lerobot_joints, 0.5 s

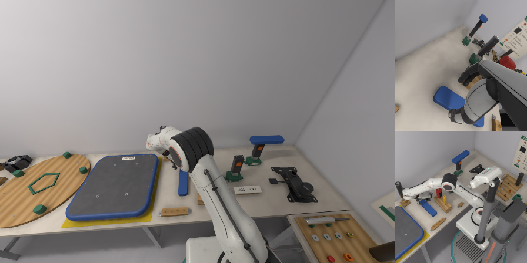R joints -34 43 86 -58 92 112, 587 209 822, 0 -1 -100, -1 -100 1, 86, tips 21 13 176, 34 121 178, 9 120 178, -14 57 94, -30 55 85. Torso joints 486. Base. Camera 28 153 1565, 78 -5 -62, -7 -100 0
{"j1.pos": -34.2, "j2.pos": 42.5, "j3.pos": 86.4, "j4.pos": -58.3, "j5.pos": 91.6, "j6.pos": 111.9, "grip.pos": 63, "thumb_x.pos": 21.3, "thumb_y.pos": 12.8, "thumb_z.pos": 176.3, "index_x.pos": 33.7, "index_y.pos": 120.5, "index_z.pos": 177.7, "middle_x.pos": 8.7, "middle_y.pos": 120.3, "middle_z.pos": 177.6, "ring_x.pos": -13.9, "ring_y.pos": 56.9, "ring_z.pos": 93.8, "little_x.pos": -29.9, "little_y.pos": 55.1, "little_z.pos": 84.7, "t1.pos": 486.3, "forward.pos": 0.0, "left.pos": 0.0, "turn_left.pos": 0.0}

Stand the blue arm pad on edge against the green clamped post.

{"j1.pos": -33.9, "j2.pos": 43.7, "j3.pos": 86.6, "j4.pos": -57.0, "j5.pos": 89.5, "j6.pos": 112.9, "grip.pos": 63, "thumb_x.pos": 21.4, "thumb_y.pos": 13.2, "thumb_z.pos": 176.3, "index_x.pos": 33.7, "index_y.pos": 120.9, "index_z.pos": 177.5, "middle_x.pos": 8.6, "middle_y.pos": 120.8, "middle_z.pos": 177.6, "ring_x.pos": -13.9, "ring_y.pos": 57.3, "ring_z.pos": 92.8, "little_x.pos": -29.8, "little_y.pos": 55.6, "little_z.pos": 84.4, "t1.pos": 486.3, "forward.pos": -0.2, "left.pos": 0.1, "turn_left.pos": 0.0}
